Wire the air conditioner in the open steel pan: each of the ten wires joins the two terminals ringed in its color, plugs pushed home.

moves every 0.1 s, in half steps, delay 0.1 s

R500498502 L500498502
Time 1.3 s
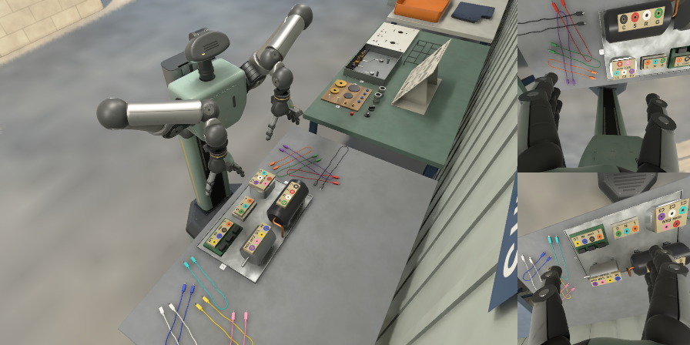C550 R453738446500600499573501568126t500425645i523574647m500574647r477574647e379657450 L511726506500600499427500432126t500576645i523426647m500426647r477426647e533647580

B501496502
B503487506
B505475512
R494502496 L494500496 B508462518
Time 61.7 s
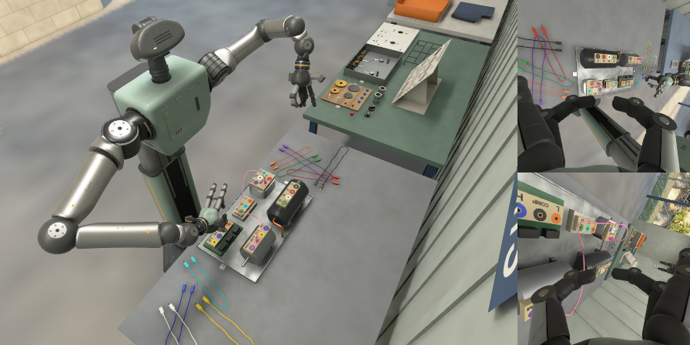C550 R452762427540554574481426564021t500480629i523602629m500518631r477601631e352691366 L529708516491582444446448434022t500521629i523397629m500481630r477400632e498676614

R474502435470454462500
R474504429472456460500
R472506424472456460500
R472510424474456459500
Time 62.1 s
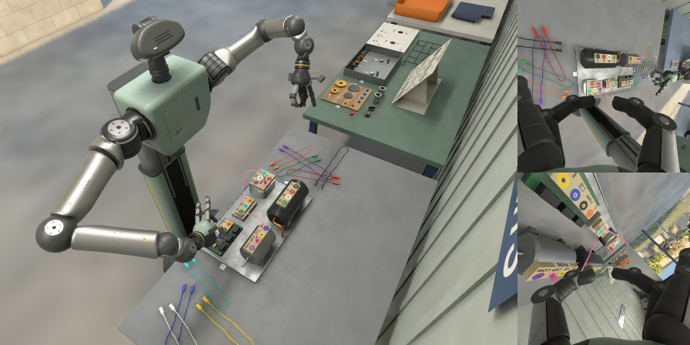C550 R446763411532559575440451564021t500480629i523602629m500518631r477601631e352689365 L529708516491582444446448434022t500521629i523397629m500481630r477400632e498676614

R472520424474458461500
R472526425476458463500
R472532425476456465500
R476534431476454467500e547488489
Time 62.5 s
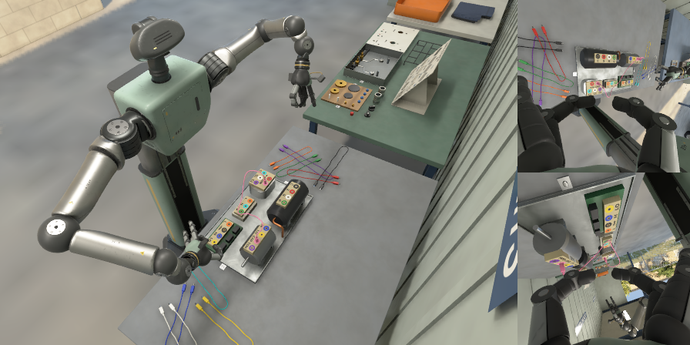C550 R440768394525563573413482546021t500480629i523602629m500518631r477601631e357688364 L529708516491582444446448434022t500521629i523397629m500481630r477400632e498676614

R476536435474450471500e559488487
R478536439474448473500e565490486
R479538441473442478500
R479534445473442484500
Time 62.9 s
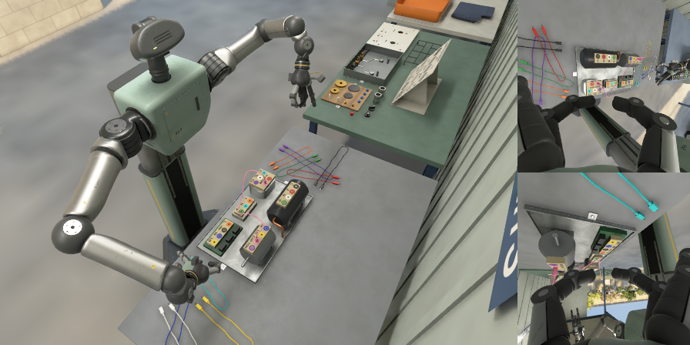C550 R436776382513570570401504515021t500480629i523602629m500518631r477601631e366686363 L529708516491582444446448434022t500521629i523397629m500481630r477400632e498676614

R481536447473440486500
R481540451471438490500
R483542455470440494500
R484548457470438498500
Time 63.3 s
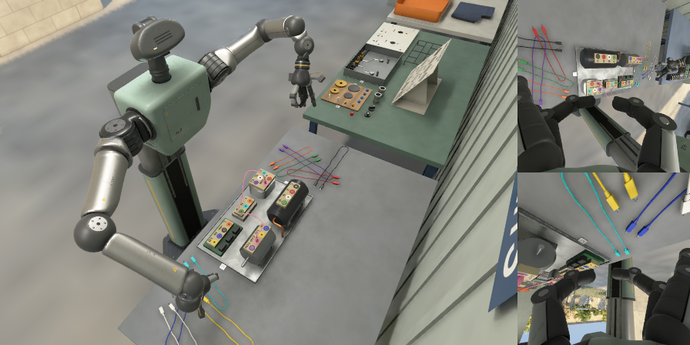C550 R432784370492583556406512469021t500480629i523602629m500518631r477601631e381683362 L529708516491582444446448434022t500521629i523397629m500481630r477400632e498676614

R484556461470440502500
R486560463470446504500
R486556467474458505500
R488544473482472503500
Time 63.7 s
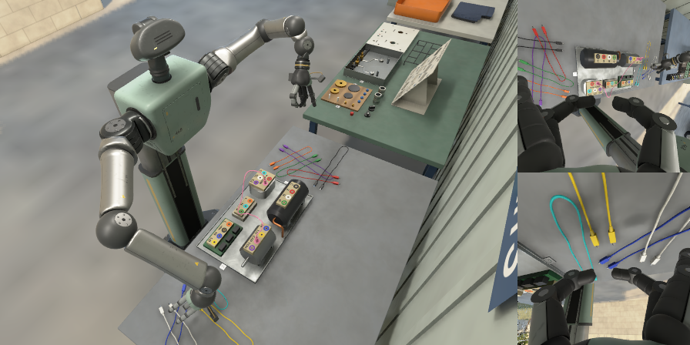C550 R428796360472591530427500432021t500480629i523602629m500518631r477601631e395683364 L529708516491582444446448434022t500521629i523397629m500481630r477400632e498676614

R491526484490484501500
R496508496
R498500502
hold
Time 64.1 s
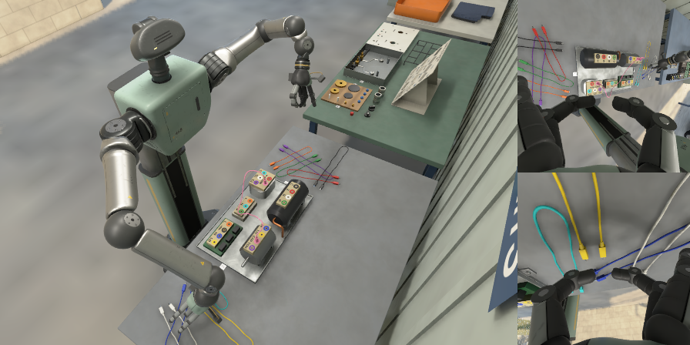C550 R427801357469593521434495425021t500480629i523602629m500518631r477601631e399685365 L529708516491582444446448434022t500521629i523397629m500481630r477400632e498676614

R498500502
R498508500
R496518500
R496526500
R496530500e508532504
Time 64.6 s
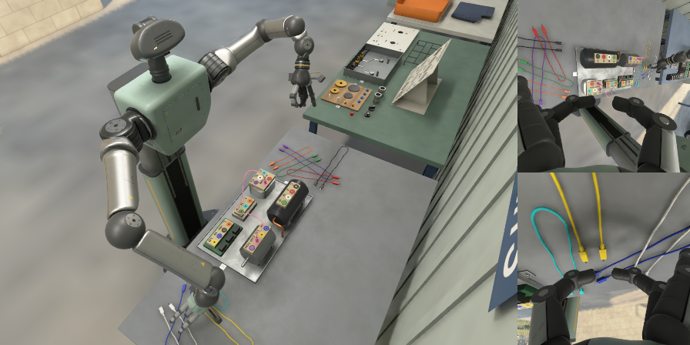C550 R427804357469593521434495425021t500480629i523602629m500518631r477601631e400687365 L529708516491582444446448434022t500521629i523397629m500481630r477400632e498676614

R496532500e502536506
R496528500e506528506
R498518500e508518506
R498508500
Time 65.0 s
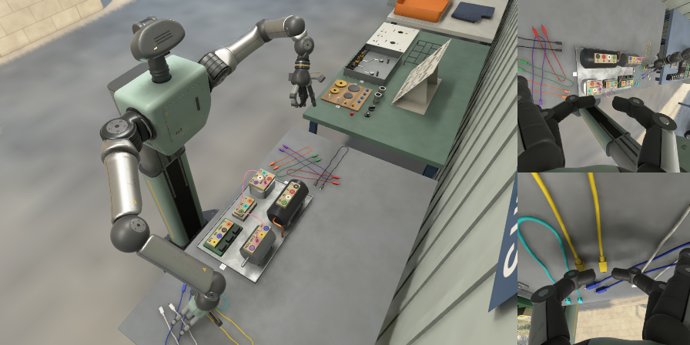C550 R427810357469593521434495425021t500480629i523602629m500518631r477601631e400693366 L529708516491582444446448434022t500521629i523397629m500481630r477400632e498676614

R491502490498492500500
R483498481498484500500
R478498473500478500500
R478500473500478500500
